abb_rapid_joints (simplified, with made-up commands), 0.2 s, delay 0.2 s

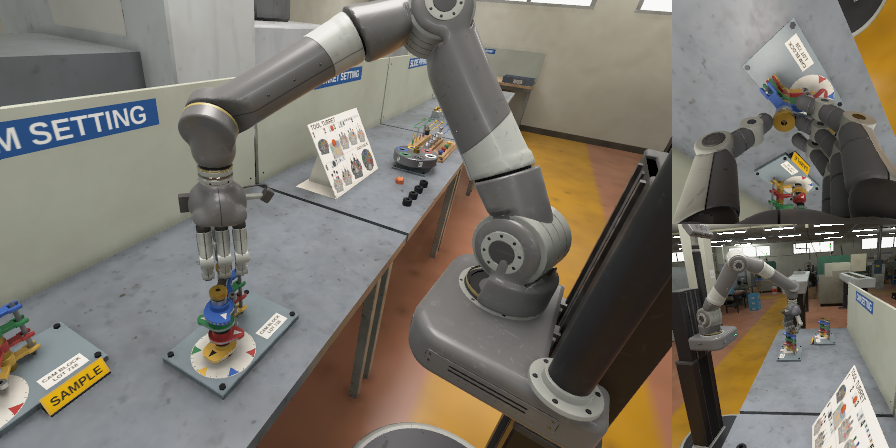R joints 15 34 54 104 -51 69 -114, 532 233 1037, 0 0 -100, -83 56 0, 29, tips 0 -27 175, 30 24 178, 0 25 178, -30 23 178. Torso joints 797. Base. Camera 37 608 1482, 47 -73 -50, -81 -58 9
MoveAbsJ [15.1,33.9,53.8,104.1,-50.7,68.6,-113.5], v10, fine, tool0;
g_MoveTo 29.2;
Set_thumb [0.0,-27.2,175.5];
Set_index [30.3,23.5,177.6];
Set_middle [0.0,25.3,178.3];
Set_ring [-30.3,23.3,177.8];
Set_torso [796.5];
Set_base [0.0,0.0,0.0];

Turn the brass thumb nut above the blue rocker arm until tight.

MoveAbsJ [13.4,32.8,51.2,104.1,-48.5,67.7,-101.4], v60, fine, tool0;
g_MoveTo 11.6;
Set_thumb [0.0,-8.6,169.2];
Set_index [30.3,14.2,175.2];
Set_middle [0.0,13.3,175.2];
Set_ring [-30.3,13.9,175.4];
